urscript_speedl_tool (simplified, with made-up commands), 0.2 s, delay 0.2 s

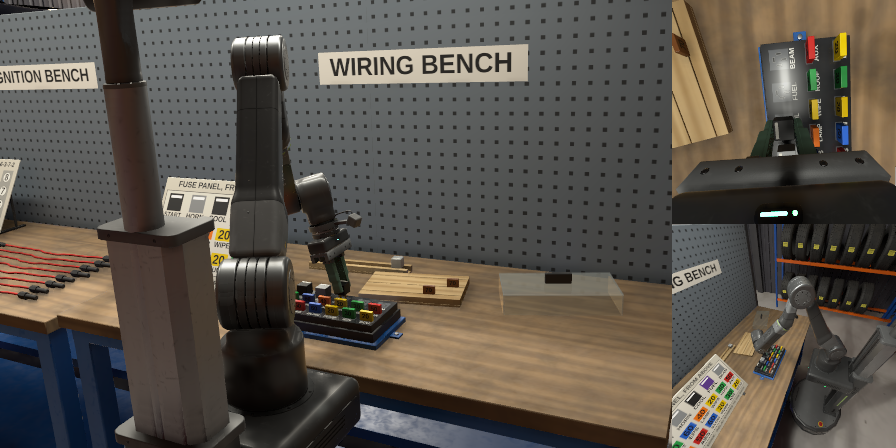R -22 574 1510, 22 97 -12, -48 0 -88, 27. Base. Camera 659, -2 27 96, 100 6 0

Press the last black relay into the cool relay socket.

speedl(in_tool([-0.008, 0.001, 0.029, 0.00, 0.00, 0.00]), a=5)
rq_move(218)
set_base([0.000, 0.000, 0.00])
